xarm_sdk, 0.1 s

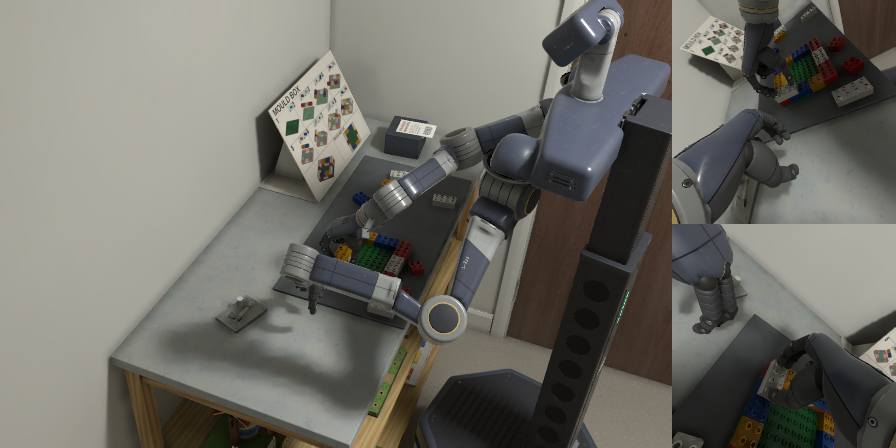R 443 269 73, 0 0 -100, 98 19 0, 39, tips 16 19 125, 24 72 126, 7 74 126, -10 40 66, -22 39 60. L 407 429 78, -1 0 -100, -45 89 0, 39, tips 15 -20 125, 23 -74 125, 7 -74 125, -10 -40 66, -21 -39 60. Base. Camera -300 1441 1269, 43 -66 -62, -83 -56 3
right.set_servo_cartesian([442.8, 269.4, 73.5, -179.7, 0.2, 101.0])
right.set_gripper_position(348)
right.move_thumb(16.3, 18.9, 125.4)
right.move_index(24.3, 72.5, 126.0)
right.move_middle(6.9, 73.8, 125.7)
right.move_ring(-9.9, 40.1, 65.9)
right.move_little(-21.5, 39.0, 59.6)
left.set_servo_cartesian([407.0, 428.6, 78.0, 179.8, -0.3, -153.1])
left.set_gripper_position(348)
left.move_thumb(15.2, -19.6, 124.8)
left.move_index(23.4, -73.6, 125.3)
left.move_middle(6.8, -74.2, 125.1)
left.move_ring(-9.8, -40.1, 65.8)
left.move_little(-21.3, -39.2, 59.8)
base.move(0.0, 0.0, 0.0)

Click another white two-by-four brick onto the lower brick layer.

right.set_servo_cartesian([446.5, 252.1, 84.2, -180.1, 0.4, 101.5])
right.set_gripper_position(683)
right.move_thumb(16.3, -0.1, 124.4)
right.move_index(24.3, 95.5, 124.0)
right.move_middle(5.9, 94.8, 124.7)
right.move_ring(-10.0, 40.1, 66.0)
right.move_little(-21.3, 39.1, 59.7)
left.set_servo_cartesian([395.7, 395.3, 78.6, 180.0, 0.0, -160.6])
left.set_gripper_position(346)
left.move_thumb(15.4, -19.6, 124.8)
left.move_middle(6.8, -74.2, 125.0)
left.move_ring(-9.9, -40.3, 65.8)
left.move_little(-20.8, -39.2, 59.6)
